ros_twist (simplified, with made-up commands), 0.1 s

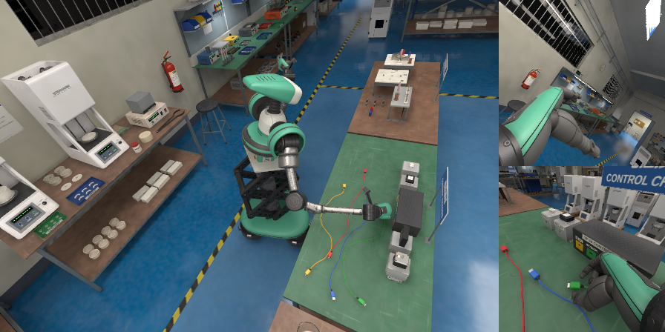R 419 -547 30, 13 54 -83, 97 -23 0, 18, tips 15 23 124, 15 70 125, 6 43 74, -10 40 66, -21 39 60. L 382 528 465, 70 71 -7, 64 -66 -39, 96, tips 15 12 123, 21 -106 124, 4 -106 125, -13 -107 122, -28 -104 102. Base. Camera -225 -1179 1170, 7 73 -68, 95 -25 -18

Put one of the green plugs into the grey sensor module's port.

right_twist: {linear: {x: 0.011, y: 0.012, z: -0.036}, angular: {x: 0.00, y: 0.00, z: 0.00}}
right_gripper: {position: 0.018}
right_thumb: {thumb_x: 0.000, thumb_y: 0.000, thumb_z: 0.000}
right_index: {index_x: 0.000, index_y: 0.000, index_z: 0.000}
right_middle: {middle_x: 0.000, middle_y: 0.000, middle_z: 0.000}
right_ring: {ring_x: 0.000, ring_y: 0.000, ring_z: 0.000}
right_little: {little_x: 0.000, little_y: 0.000, little_z: 0.000}
left_twist: {linear: {x: 0.000, y: 0.000, z: 0.000}, angular: {x: 0.00, y: 0.00, z: 0.00}}
left_gripper: {position: 0.096}
left_thumb: {thumb_x: 0.000, thumb_y: 0.000, thumb_z: 0.000}
left_index: {index_x: 0.000, index_y: 0.000, index_z: 0.000}
left_middle: {middle_x: 0.000, middle_y: 0.000, middle_z: 0.000}
left_ring: {ring_x: 0.000, ring_y: 0.000, ring_z: 0.000}
left_little: {little_x: 0.000, little_y: 0.000, little_z: 0.000}
cmd_vel: {linear: {x: 0.000, y: 0.000}, angular: {z: 0.00}}
